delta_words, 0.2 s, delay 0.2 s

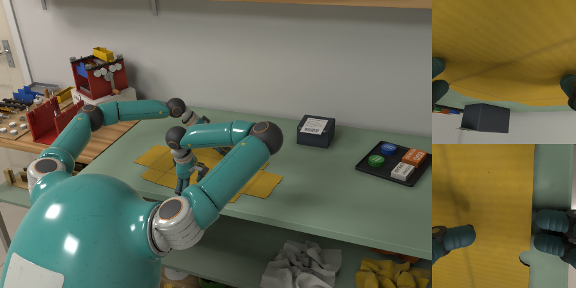R -134 934 1349, 13 96 23, -49 27 -83, 48, tips 0 -32 130, 12 33 131, -12 33 131. L -38 921 1615, 67 74 10, -21 6 98, 106, tips 0 62 146, 12 -61 147, -12 -61 147. Base. Camera 942, -3 49 87, 100 7 0

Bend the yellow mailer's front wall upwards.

R right 6 up 1 away 8 tipaway 1 tipright 1 open 1t500500500i500502502m500502502 L left 1 down 9 away 1 tipnear 1 tipleft 1 close 1t500500500i500501500m500500500 B500500500
